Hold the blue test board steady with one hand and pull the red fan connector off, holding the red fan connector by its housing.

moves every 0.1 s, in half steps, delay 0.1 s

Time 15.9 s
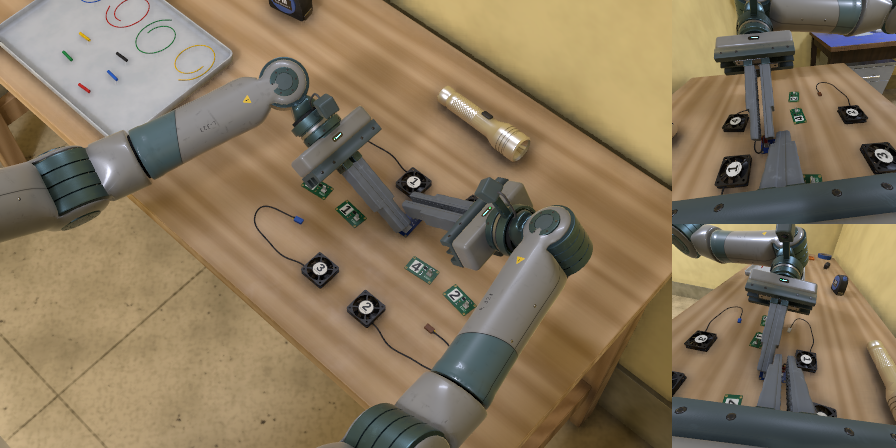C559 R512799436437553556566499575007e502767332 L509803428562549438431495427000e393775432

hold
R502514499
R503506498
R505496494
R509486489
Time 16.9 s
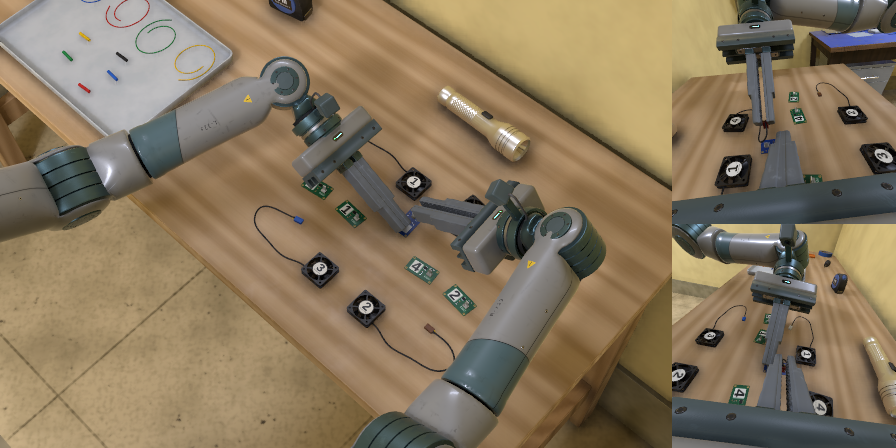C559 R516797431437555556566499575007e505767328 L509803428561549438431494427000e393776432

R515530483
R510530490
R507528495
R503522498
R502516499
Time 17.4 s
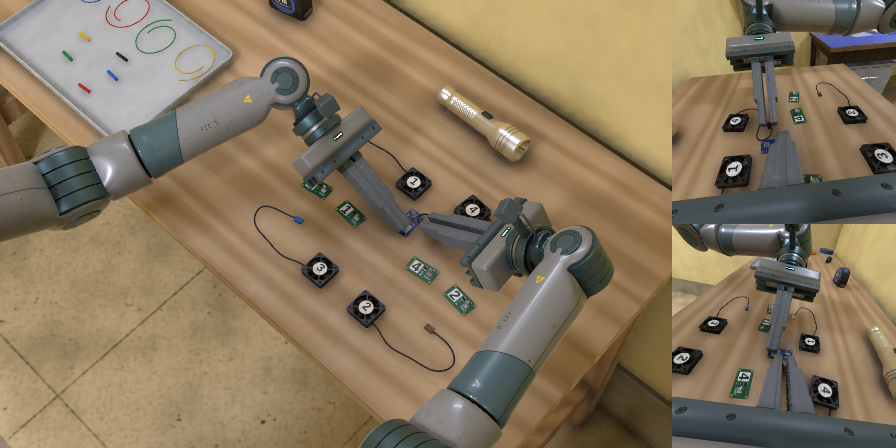C559 R518802428437555555566499575007e505767327 L509803428561549438431494427000e393776432

hold
hold
hold
R501502502500500500500
hold
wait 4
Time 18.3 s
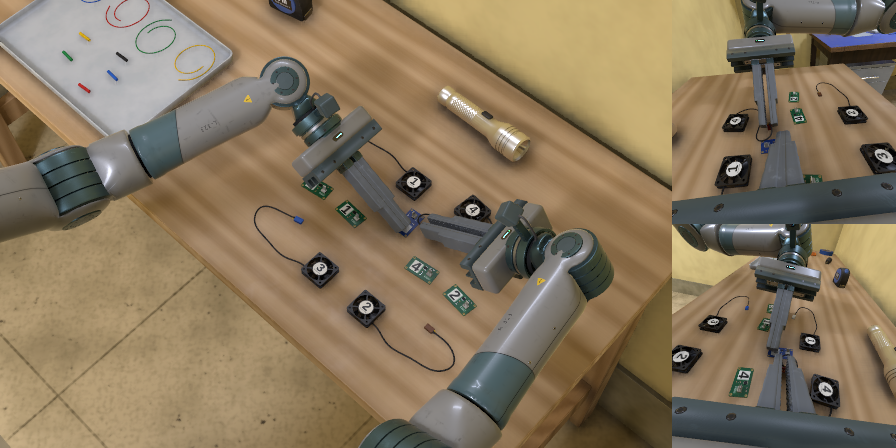C559 R518802428437554556566499575007e505767327 L509803428561549438431495427000e393776432

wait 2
R500502500500500500510
R500502500500500500509
hold
R501500502
L493546497
R502494499 L492532496
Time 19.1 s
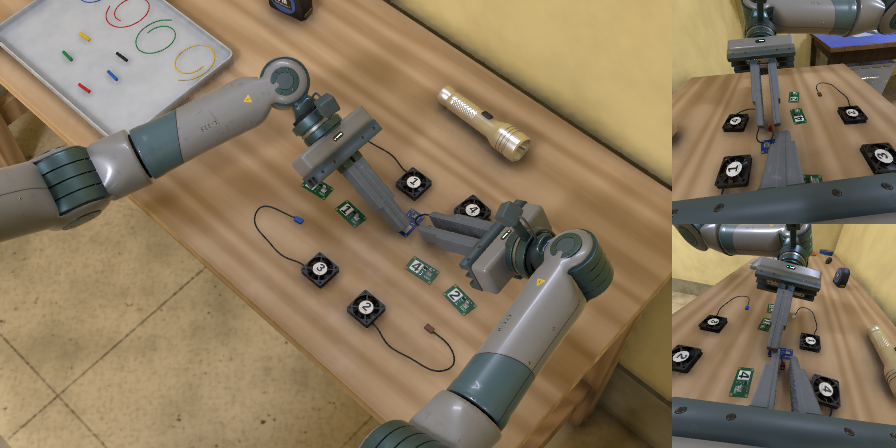C559 R518802428437554556566499575016e505767327 L509803428561549438431494427000e393776432

R503482498499500498500 L492512496
R507462493 L491482497
R511442488 L489450498
R514426481 L482418503
R519420475 L478400510
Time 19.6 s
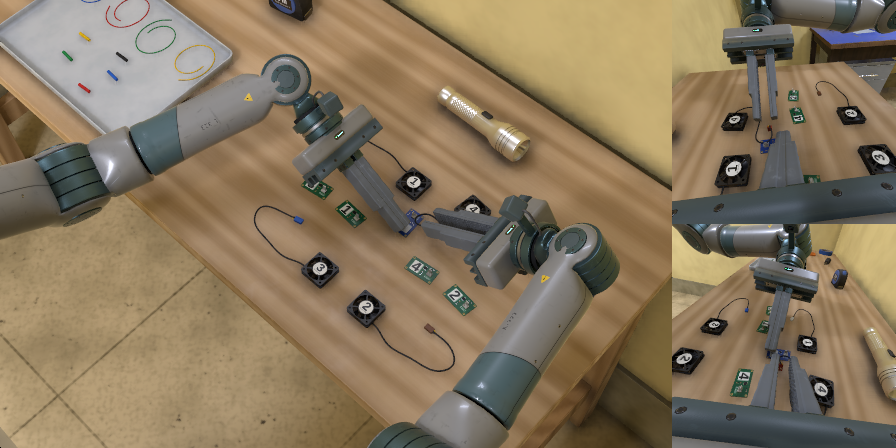C559 R520796428437555555566499575016e507766324 L509800428559553439432493427000e391774435

R526424470 L469406519
R530434470500500500540 L465420527500500500540
R528450473498500501540 L466438528500500500540
R520464479498500501540 L471458525500500500540
R511478488500498500518 L481476515500502500540e500490507
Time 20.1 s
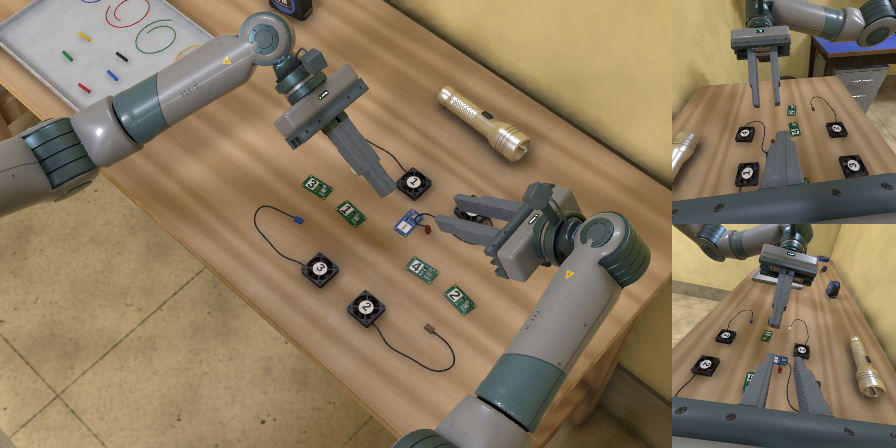C559 R525783422438555555566499575056e512761321 L503783433559554440432493427000e387769441

L490488507500502500540
L496496501500502500540
L499498498500500500540
L499498498500500500524
hold
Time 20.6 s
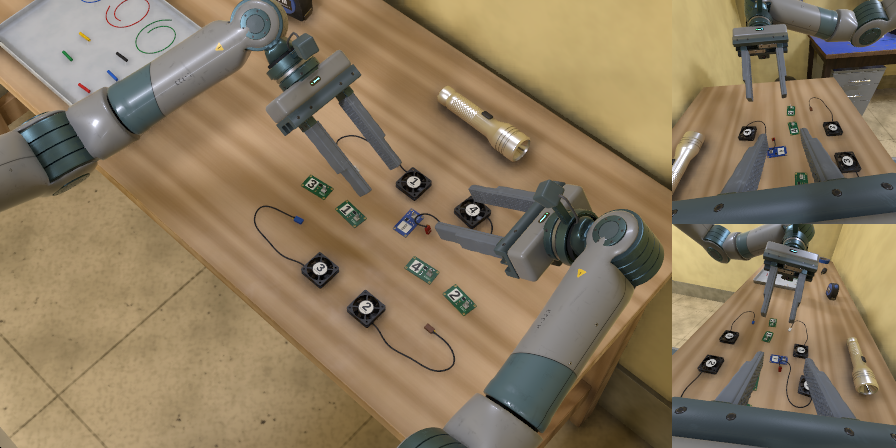C559 R526781421437555555565499576064e513760321 L501781435559554440432493427064e387769442

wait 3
R496500498
hold
hold
R496498498
hold
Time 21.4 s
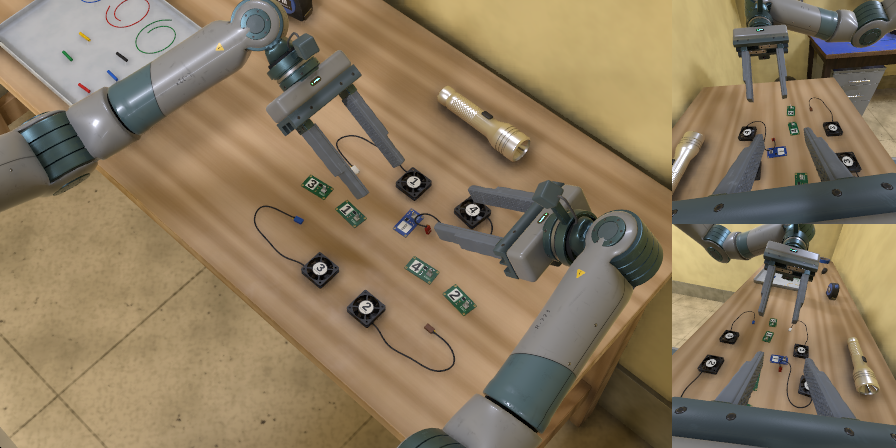C559 R526781421437555555565499576064e513761321 L502781434559554440432493427064e387769442

hold
hold
hold
hold
hold
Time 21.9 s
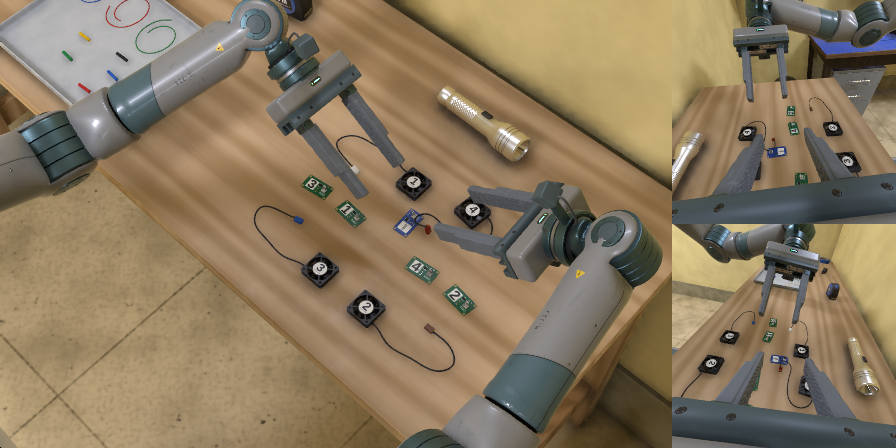C559 R526781421437555555565499576064e513761321 L502781434559554440432493427064e387769442

done
